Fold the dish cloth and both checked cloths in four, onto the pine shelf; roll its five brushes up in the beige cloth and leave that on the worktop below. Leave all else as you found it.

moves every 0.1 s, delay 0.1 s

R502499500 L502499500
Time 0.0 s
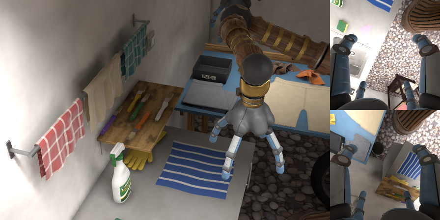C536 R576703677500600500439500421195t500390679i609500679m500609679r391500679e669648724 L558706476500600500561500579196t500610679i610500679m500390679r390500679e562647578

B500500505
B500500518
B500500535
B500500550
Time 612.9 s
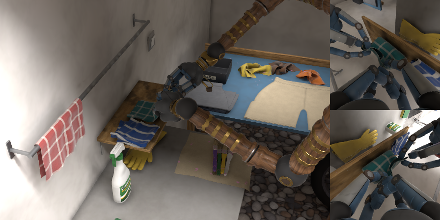C536 R502755628425551459444417498000t500498673i474500610m500516680r517500641e634656686 L494754605466551579543583465000t500510678i473500610m501491677r514500640e605747499

R487497502498505491500 L487497503496495491500
R488499502498504490500 L487498504496495491500
R487500503498505490500 L486499504496495491500e484483528
R486501502498505490500 L485501503496495491500
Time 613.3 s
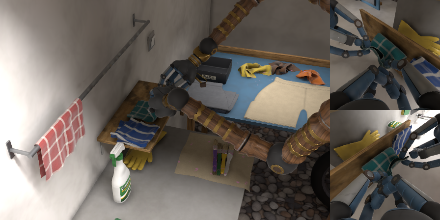C536 R497755631430560461433426505000t500498673i474500610m500516680r517500641e619641681 L488754607468560573556574464000t500510678i473500610m501490677r514500640e599742509

R486502502499505490500 L486502504496495491500
R486501502499505491500e455472466 L486503503496495491500
R488503502498504491500e468486474 L488503503496496492500
R488503502499504492500e476500482 L488503503497496493500
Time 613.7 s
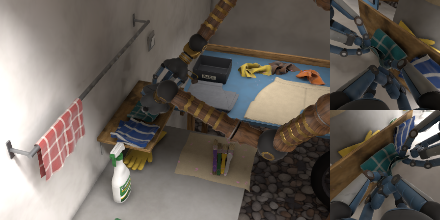C536 R490756633437568464424436513000t500498673i474500610m500516680r517500641e600627669 L481756609472568567569563464000t500510678i473500610m501490677r514500640e592735518

R489504502499504492500e481503485 L489504504497496493500
R489504503498504492500e482506486 L488504504497496493500
R487506503498504492500e483511487 L487505503497496493500
R486508502499504492500e483514487 L486507503497496493500
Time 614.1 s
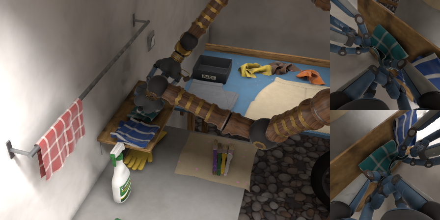C536 R484758635443574465418447519000t500498673i474500610m500516680r517500641e593626664 L475758612477574563577553466000t500510678i473500610m501490677r514500640e586728525

R487509502499504493500e483516487 L486509502497497494500
R487509503499504494500e483518487 L487509502497497494500
R489510503499504494500e484519487 L488509502497497494500
R490509502499503494500e485520487 L490509503498497495500
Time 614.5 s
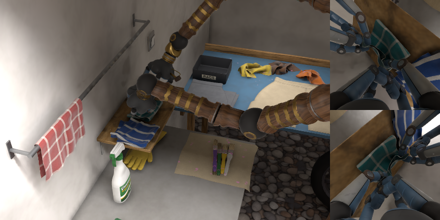C536 R478763636450579466414456525000t500498673i474500610m500516680r517500641e587632659 L469763613482579558584543468000t500510678i473500610m501490677r514500640e577720529

R491508502499503495500e489521490 L491508502498497496500
R493506501499503497500e489518490 L493506501498498497500
R497503500500501498500e491514492 L497502499
Re495509495
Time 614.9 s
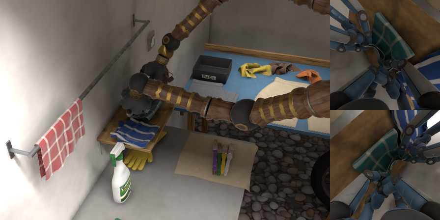C536 R474767638454582466412463529000t500498673i474500610m500516680r517500641e583638656 L465767615485582555588537469000t500510678i473500610m501490677r514500640e570713531

L501497498500499500500
L502500498
hold
hold
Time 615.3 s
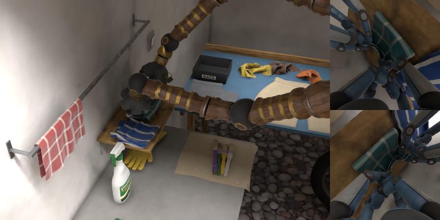C536 R473768638455583466411464530000t500498673i474500610m500516680r517500641e583638655 L464767615486583555589535470000t500510678i473500610m501490677r514500640e570713531

hold
hold
hold
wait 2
Lt500503500m499494501
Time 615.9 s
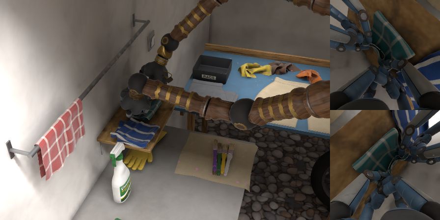C536 R473768638455583466411464530000t500498673i474500610m500516680r517500641e582638655 L464767615485583555589535470000t500510678i473500610m501490677r514500640e570713531

hold
Lt500503500m499494501
Lt500500498m499494500
Lt500498497m500494500
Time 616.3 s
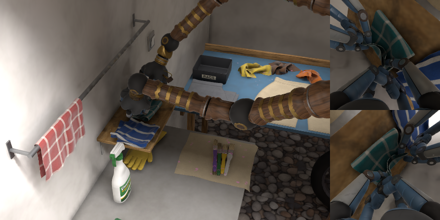C536 R473768638455583466411464530000t500498673i474500610m500516680r517500641e582638655 L464767615485583555589535470008t500513678i473500610m500485678r514500640e570713531

Lt500497497m500494500
Lm500494500
Lm500494500
Lm500494500
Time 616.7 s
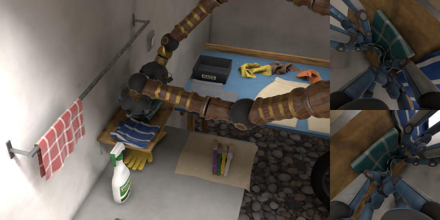C536 R473768638455583466411464530000t500498673i474500610m500516680r517500641e582638655 L464767615485583555589535470011t500510675i473500610m500479678r514500640e570713531

Lm500492501
Lm500492501
Lm500494501
hold
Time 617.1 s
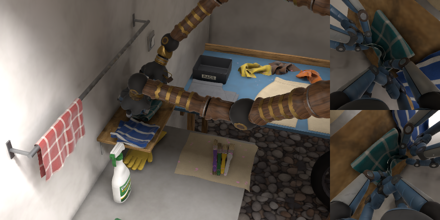C536 R473768638455583466411464530000t500498673i474500610m500516680r517500641e582638655 L464767615485583555589535470020t500510675i473500610m500470678r514500640e570713531

hold
hold
L502498498
hold
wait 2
